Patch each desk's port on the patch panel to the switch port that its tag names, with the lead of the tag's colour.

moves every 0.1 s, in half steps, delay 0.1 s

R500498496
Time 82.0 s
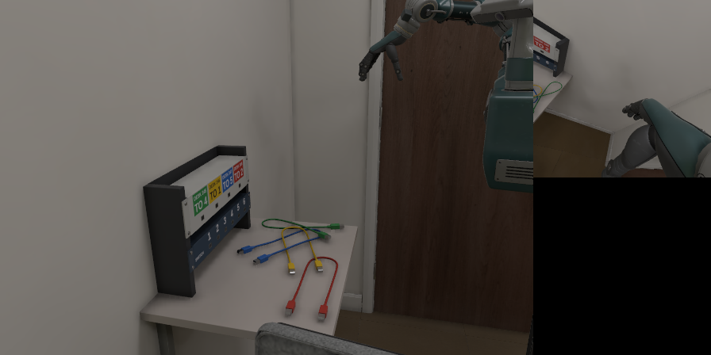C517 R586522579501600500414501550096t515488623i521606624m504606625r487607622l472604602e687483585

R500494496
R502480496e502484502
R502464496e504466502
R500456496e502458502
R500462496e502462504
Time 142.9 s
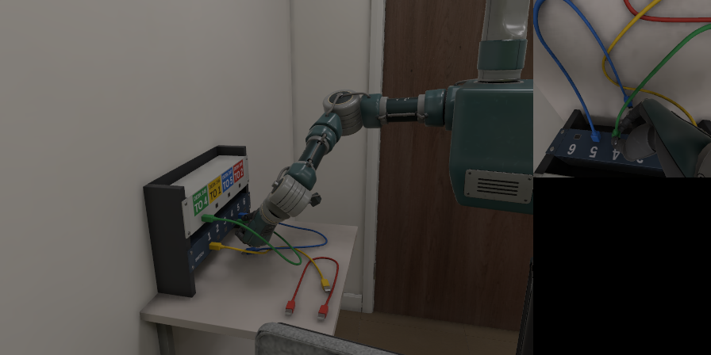C517 R479605495438510578492598481001t519535624i518556625m507545563r490542556l478542551e547539521

R500498502
R506498498
R510498496
R512498492
R510498494
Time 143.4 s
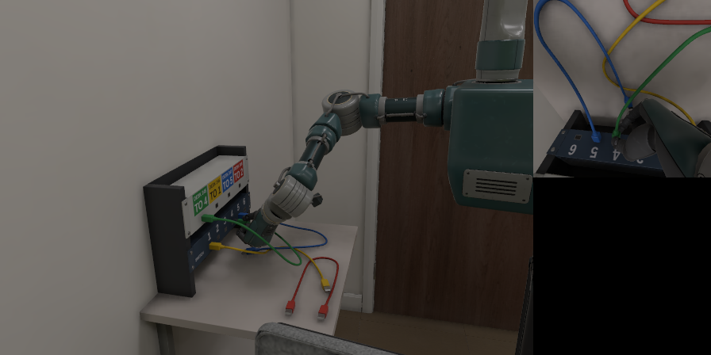C517 R480605495438509578492598481001t519535624i518556625m507545563r490542556l478542551e547539521

Rt500521492i502480491
hold
hold
hold
hold
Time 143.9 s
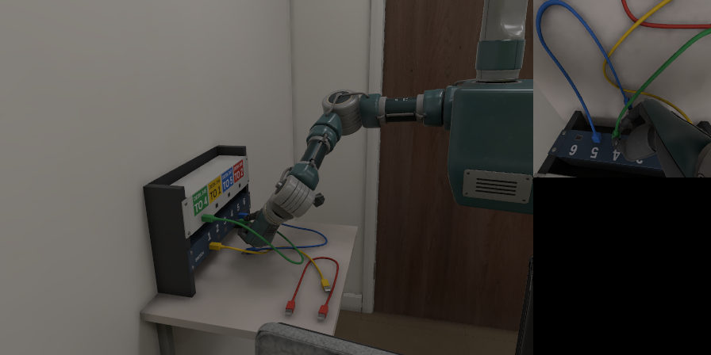C517 R480605494438509578491598481001t517535624i519557625m507545563r490542556l478542551e547539521

R502500496
hold
hold
hold
R500502500506494486500
R498502500513490474500
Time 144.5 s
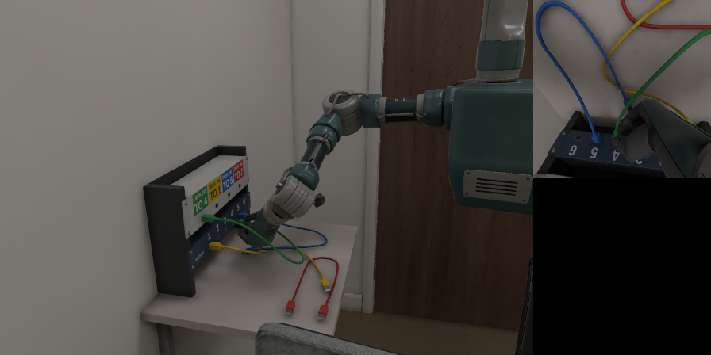C517 R481605494438509578491598481001t517535624i519557625m507545563r490542556l478542551e547539521

R498500500510492482500
Rt503521492
hold
hold
hold
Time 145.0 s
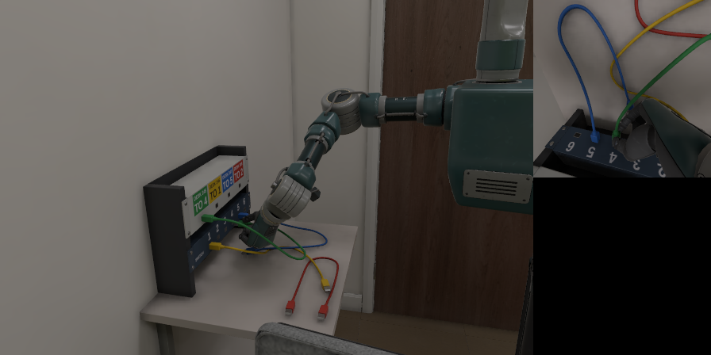C517 R480606494435512575504599488001t517535624i519557625m507545563r490542556l478542551e546538520

hold
R498498498500500504500
R496498498500500506500
R498498498500500506500
hold
R502500498500500500500
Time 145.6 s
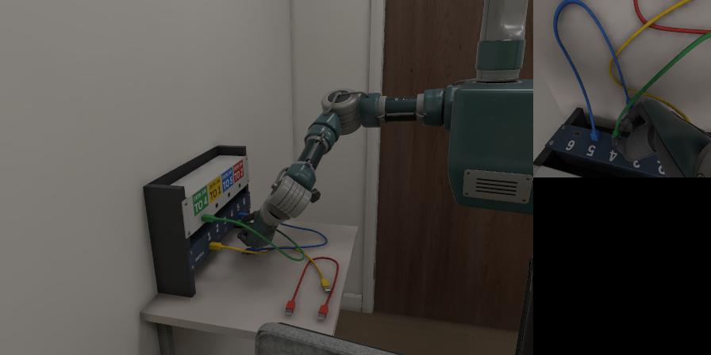C517 R479605494435510575501599487001t517535624i519557625m507545563r490542556l478542551e546538520

hold
hold
R500498500
R498498502
R496498502
R496500500
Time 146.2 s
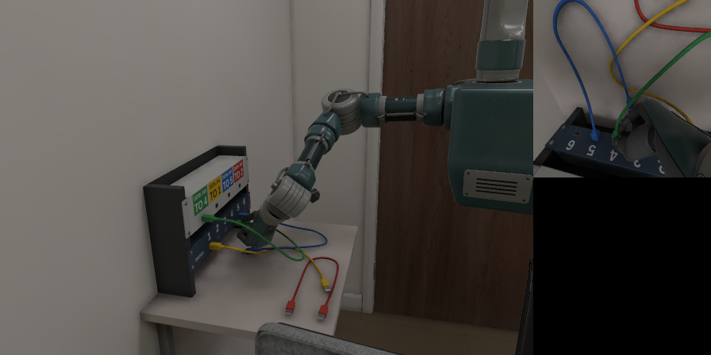C517 R479605495435510575501599487001t517535624i519557625m507545563r490542556l478542551e546538520

hold
hold
Rt503522491
hold
hold
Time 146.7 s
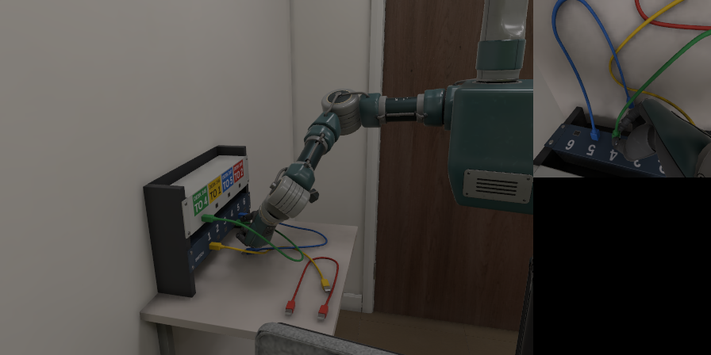C517 R478605495435510575501599487001t518535624i519557625m507545563r490542556l478542551e546538519

R498498500t504525489i502475488
R496498502t505534483i505467481e500510500
R492496502t505535482i506466480e504516506
R488494504i507466480e504516506
R484494506
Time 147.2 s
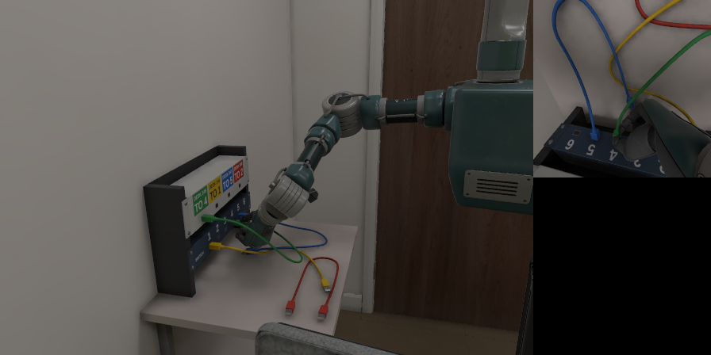C517 R478605495435510576501599487000t518536624i516557625m507545563r490542556l478542551e546540520

R480492507
R478492507
R476490509
R476490509t502534482i507465479
hold
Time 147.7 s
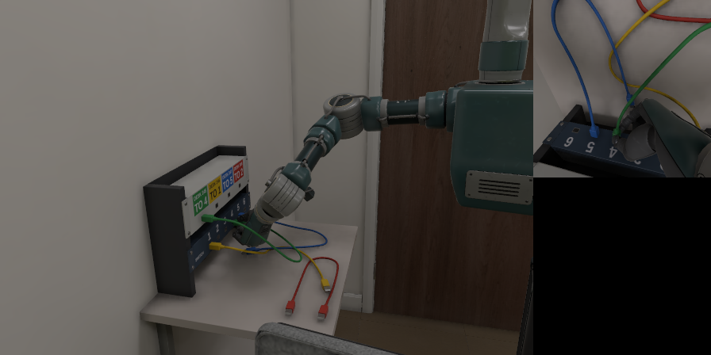C517 R476605495436511576502599487000t519537623i516558625m507545563r490542556l478542551e546541520

hold
hold
hold
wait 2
R494496504500500502500t501525489i505471486
R502500502500500500500t500509497i501489497
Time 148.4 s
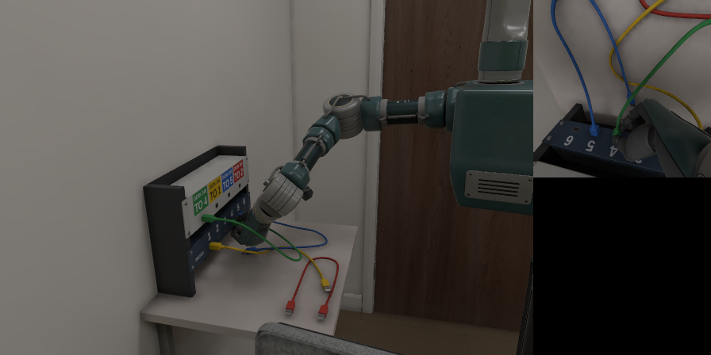C517 R475605496435511576502599487000t518537623i517558626m507545563r490542556l478542551e546541519

R502500500t501500500i500501500
R502498496498500502500t500499500
R507494480478502507500i500502500
R515488462458504515500t500499499i500502499
R519486456447506519500t500495500i500505500m500500502r500499501l500499501
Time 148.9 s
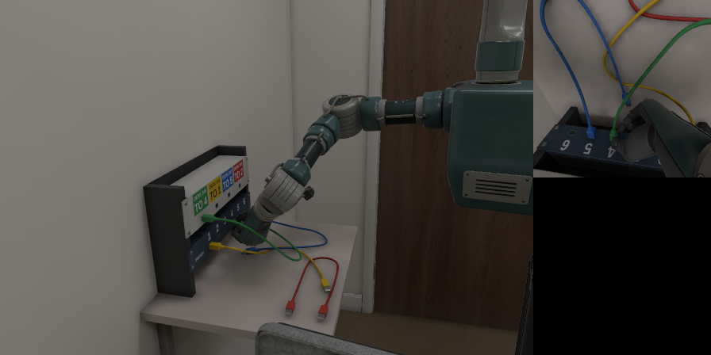C517 R476604493436518575498597476003t518535624i516560626m507545563r490542556l478542551e547541522

R517488458445508519500t498494501i499505500r500497503l500500503
R511492466446510515500t498495501m500499507r500498506l500499504
R507496474446512511500t498497501m500499504l501497504
R505498478444512509500m499499507r500500503l501498505
R507500478444510509500t499499500m499500505r500500502
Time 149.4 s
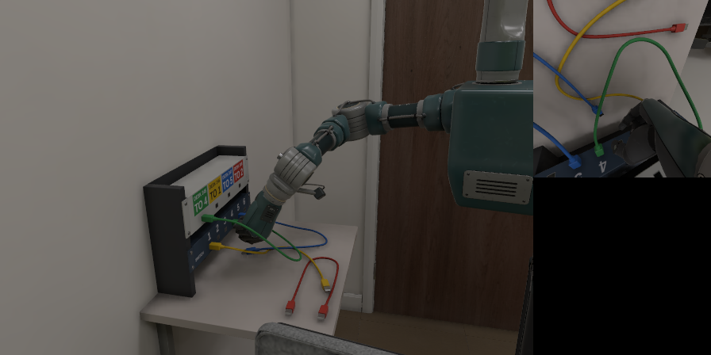C517 R480603483439546564482571432011t516528624i515566626m507544568r490540562l478539556e555547533

R509500478444510509500m500500505r500500502e541536537
R509504480444510511500r500500502l500500502e545540535
R510518486446504511500r500500502
R514532494448498513500r500500502
R518538506452494513500
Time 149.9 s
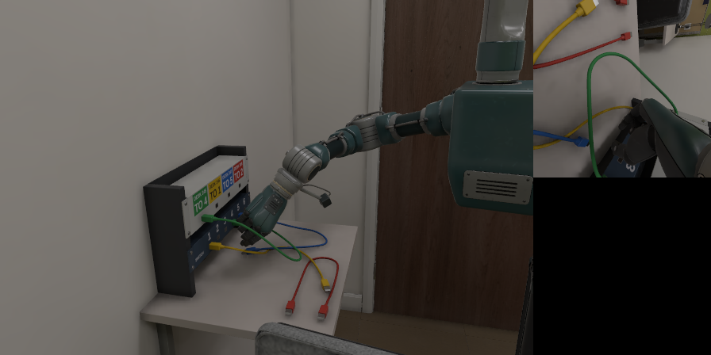C517 R482607478438569537472525407012t515528624i515566626m507543574r490540565l478539560e567558544

R520538519462492511500
R519524531478494507500
R517508540
R515502542
R515500538
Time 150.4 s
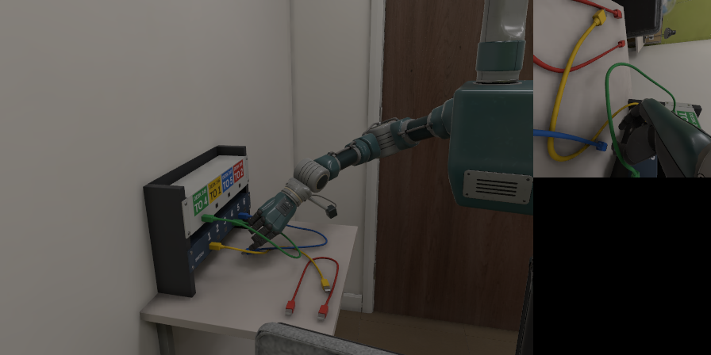C517 R487613485432571518475500403012t515528624i515566626m507543574r490540566l478539560e584566553

R509500522500500500500
R504500506
hold
hold
hold
R496516498t500499501
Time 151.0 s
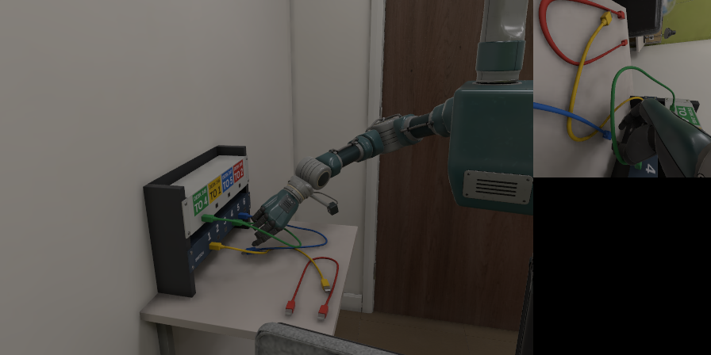C517 R488613490432571517475500403011t515528624i515566626m507543574r490540566l478539560e588563556

R492530500
R492534498
R494528498
R498516498
hold
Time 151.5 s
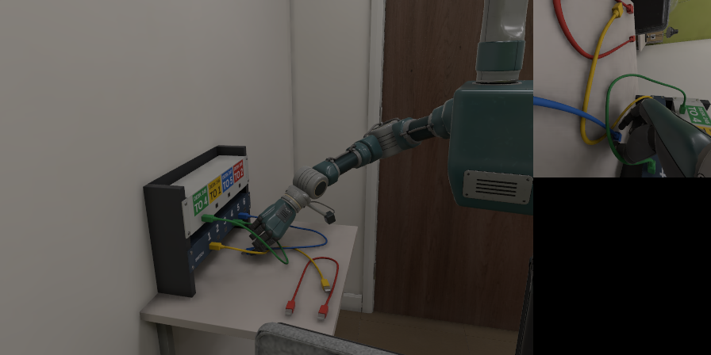C517 R486620490432571518475500403012t515528625i515566626m507543574r490540566l478539560e586566554

hold
Rt500500499
Rt500505500i500497500
Rt500506500i500494500
hold
Rt501506500i501494500
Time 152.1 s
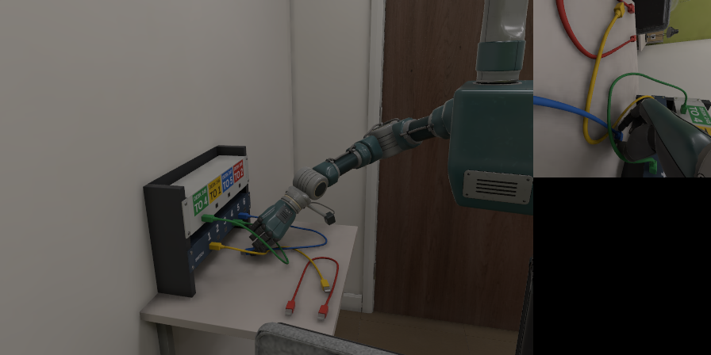C517 R486620490432571518475500403005t514532625i515562626m507544574r490540566l478539560e586566554

Rt501504499i501495499
Rt502512496i502488496m500500498r500501498l500500498
Rt502519493i503481493m500500497r500500497l501500497
Rt502520493i503480493m500500497
Rm500500497r500500497l501501497
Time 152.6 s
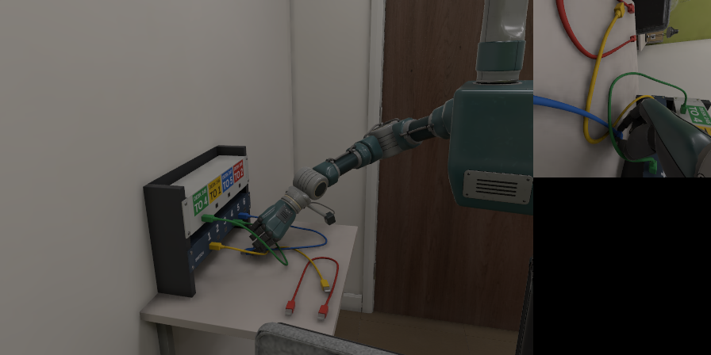C517 R486620490432571518475500403002t515535624i516560626m507544572r490540564l479539558e587566554

Rm500500497r500500497
Rm500500497r500500497l500500498
Rm500500497r500500497l500500498
hold
Rm500500497r500501497l500501498
hold
Rm500500497l500501498
R498500496m500501498r499501499
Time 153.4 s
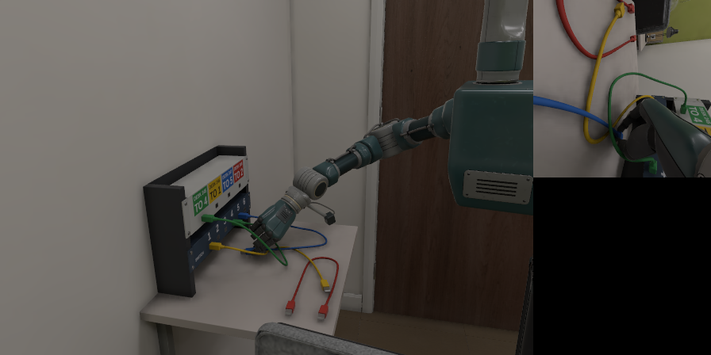C517 R486620490432571518475500403002t514534625i516559626m507544565r491541557l479541552e587566554

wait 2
Rm500500499r500502499l500501499
hold
R502484498t504527489i505474488
R504460500500502502500t504530487i506472486
R506434500500504504500i506471486
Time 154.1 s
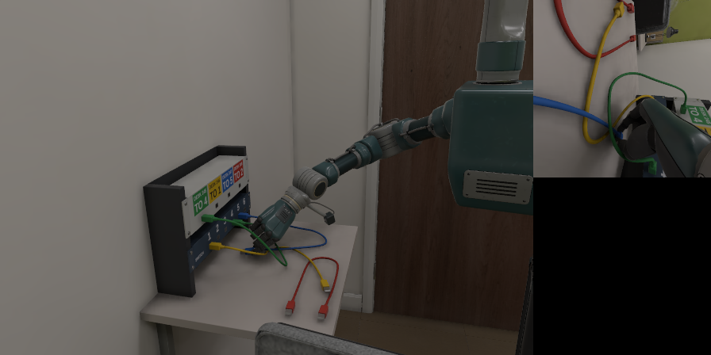C517 R486619490432571518475500403002t515535625i516559626m507545563r490543556l478542551e586566554

R510418500502508504500
R512408500502510504500
R512406500502510504500
R506412502502510504500
R496422504502512504500
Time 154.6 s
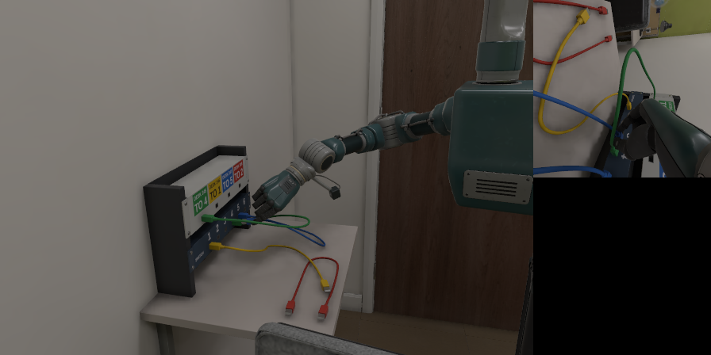C517 R488597491430568523469500405002t515535625i516559626m507545563r490543556l478542551e589560557

R482442506502510504500
R470470507502506504500
R472490507502504502500
Re492492498
R500498498
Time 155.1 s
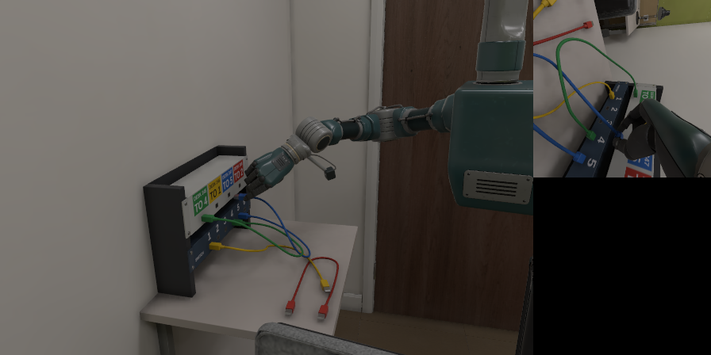C517 R483585493430566529461500408002t515535625i516559626m507545563r490543556l478542551e585555557

hold
hold
hold
R494498492494514504500
R488496490488526506500
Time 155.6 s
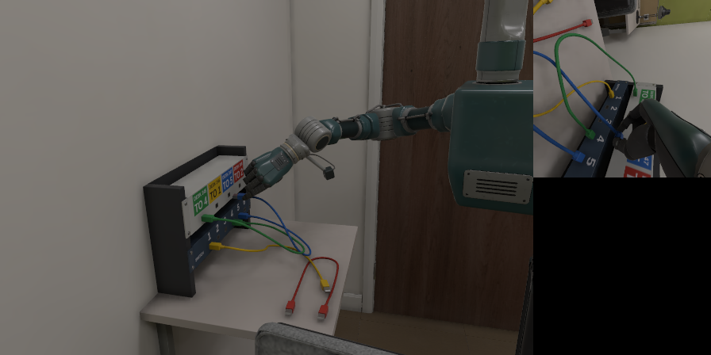C517 R483584494430565529461500408002t515535625i516559626m507545563r490543556l478542551e585554557

R492496490492518504500
R498498494498506502500
hold
hold
hold
